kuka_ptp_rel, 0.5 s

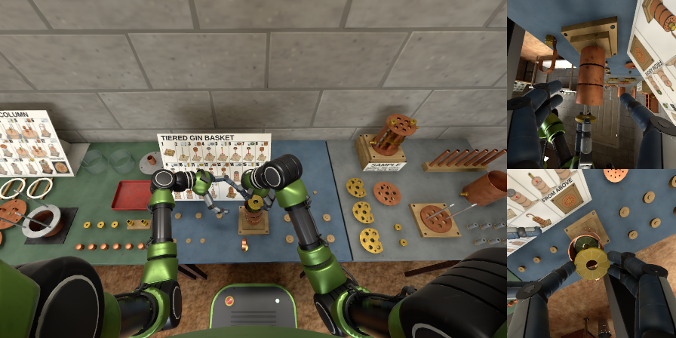R joints -26 -1 123 25 -90 148, 413 -7 211, -3 -1 -100, -41 -91 2, 44, tips 0 -31 145, 12 31 146, -12 30 147. L joints 11 -1 94 66 -78 167, 451 85 150, -29 -81 -51, 94 -33 -1, 85, tips 0 52 146, 12 -50 147, -12 -50 147. Torso joints 741. Base. Head 0 58. Camera 102 1 912, 53 0 -85, 0 -100 0

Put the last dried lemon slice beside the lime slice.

R: PTP_REL {A1 -0.28, A2 -0.59, A3 -3.52, A4 -0.08, A5 3.40, A6 -1.27}
R: GRIP(29.4)
L: GRIP(85.1)
